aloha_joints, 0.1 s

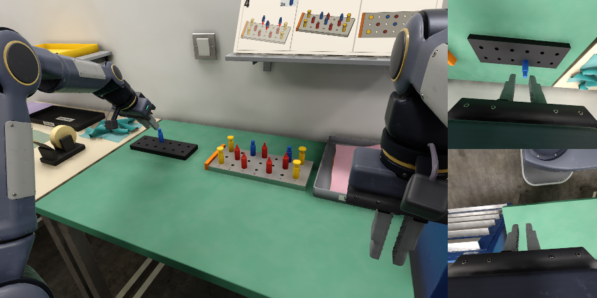R joints 14 -15 21 108 -14 88 7, 285 -253 172, 0 0 -100, 0 100 0, 13. L joints -13 28 -40 79 19 40 -34, 617 382 100, 57 0 -82, 0 100 0, 24. Torso joints 390. Base. Camera 4 -190 451, 77 40 -49, 43 -90 -7
[-0.226, 0.489, -0.701, 1.372, 0.330, 0.702, -0.592, 0.22, 0.248, -0.267, 0.373, 1.891, -0.249, 1.539, 0.127, 0.12, 0.390, 0.000, 0.000, 0.000]

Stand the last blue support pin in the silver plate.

[-0.186, 0.509, -0.681, 1.351, 0.350, 0.700, -0.618, 0.22, 0.248, -0.266, 0.373, 1.890, -0.250, 1.539, 0.128, 0.12, 0.390, 0.000, 0.000, 0.000]
